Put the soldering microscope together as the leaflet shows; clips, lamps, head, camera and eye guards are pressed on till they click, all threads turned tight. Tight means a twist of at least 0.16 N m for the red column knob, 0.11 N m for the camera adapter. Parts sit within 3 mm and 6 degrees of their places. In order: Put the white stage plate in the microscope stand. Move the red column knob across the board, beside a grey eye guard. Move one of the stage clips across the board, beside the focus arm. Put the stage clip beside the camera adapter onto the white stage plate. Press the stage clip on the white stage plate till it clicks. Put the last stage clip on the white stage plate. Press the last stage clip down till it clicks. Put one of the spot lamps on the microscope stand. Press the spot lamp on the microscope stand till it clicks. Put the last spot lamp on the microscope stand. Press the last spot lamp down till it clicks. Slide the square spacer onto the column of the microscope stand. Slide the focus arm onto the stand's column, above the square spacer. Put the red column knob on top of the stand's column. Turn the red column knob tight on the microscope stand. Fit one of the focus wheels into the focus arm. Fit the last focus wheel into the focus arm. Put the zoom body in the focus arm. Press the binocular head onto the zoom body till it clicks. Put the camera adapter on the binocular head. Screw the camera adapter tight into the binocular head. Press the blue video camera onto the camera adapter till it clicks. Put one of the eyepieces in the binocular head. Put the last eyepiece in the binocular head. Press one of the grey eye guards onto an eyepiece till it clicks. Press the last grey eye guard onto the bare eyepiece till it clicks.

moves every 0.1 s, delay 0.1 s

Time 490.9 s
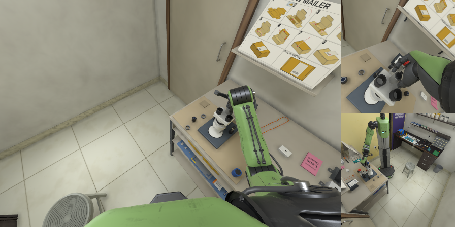C555 R575642358501600501561499579003t500534625i530560625m506545570r490541562e576624272

Rt511508499
Rt510506499
Rt511506499i495492497
Rt511507498i494492496
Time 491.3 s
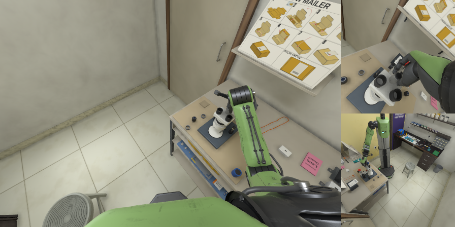C555 R575642358501600501561499579003t503534624i528559626m506545570r490541562e576624272

Rt512508498i494492496
Rt512509497i494491496
Rt512510496i494490496
Rt511512496i494489496
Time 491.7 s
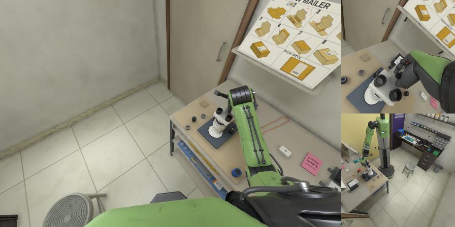C555 R575642358501600501561499579009t509530624i521563626m506545570r490541562e576624272

Rt510513496
Rt504500500i496501500
Rt502498500i498504500
Rt501496500i499505500
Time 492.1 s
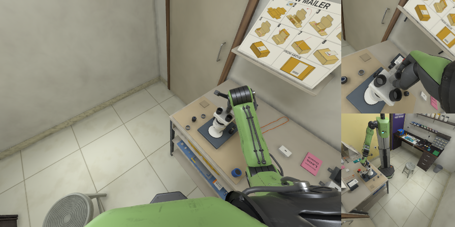C555 R575642358501600501561499579012t514528625i515565626m506545570r490541562e576624272

Rt498497500i502504500
Rt492499500i508501500
Rt486503500i513496500
Rt485507500i514493500
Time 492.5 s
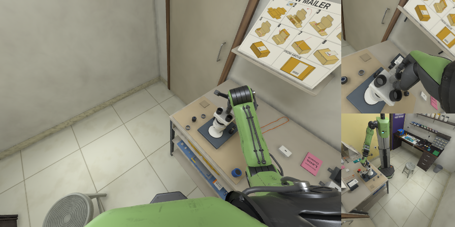C555 R575642358501600501561499579016t507525625i523568626m506545570r490541562e576624272

Rt492508499i509492499
Rt501510499i501491499
Rt508512498i495488497
Rt510512499i493488497
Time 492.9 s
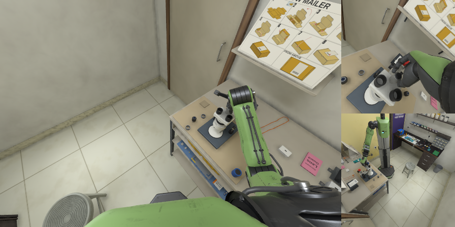C555 R575642358501600501561499579002t501535624i530558625m506545570r490541562e576624272

Rt510507500i494491498
Rt510507499i494492497
Rt511507499
Rt511508498i494492496
